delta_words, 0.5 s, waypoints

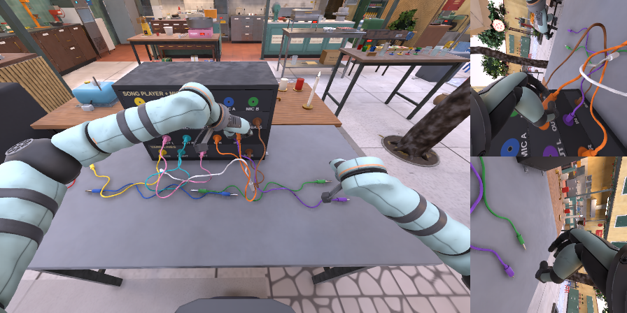R 334 403 298, 53 84 7, -4 -5 100, 14, tips 14 21 91, 14 58 92, 5 37 62. L 11 310 392, 0 85 53, -99 6 -9, 2, tips 15 -28 90, 15 -48 92, 6 -38 53. Base. Head 0 35. Camera 521, 0 71 70, 100 0 0

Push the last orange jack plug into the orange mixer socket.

R right 0 close 1t500500500i501500500m500500500 L right 5 down 12 away 55 cw 4 close 2t503482488i504519486m500500500 E499500
